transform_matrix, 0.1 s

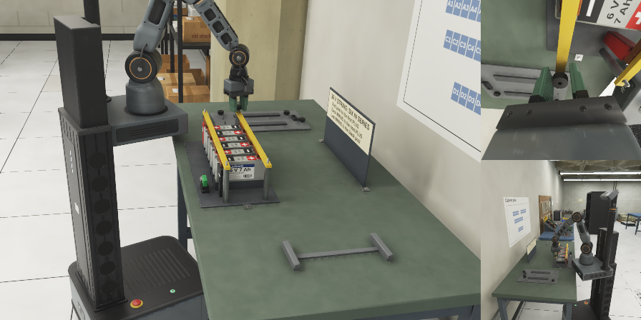R 339 -189 143, 1 -1 -100, -100 5 -1, 30. Base. Camera -580 -1649 739, 49 76 -42, 85 -52 4
matrix: -0.046 -0.999 0.009 0.339 -0.999 0.046 -0.010 -0.189 0.009 -0.009 -1.000 0.143; gripper: 0.030
base: 0.000 0.000 0.000

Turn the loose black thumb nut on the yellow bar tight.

matrix: -0.055 -0.999 0.000 0.341 -0.998 0.055 -0.007 -0.205 0.007 -0.001 -1.000 0.143; gripper: 0.028
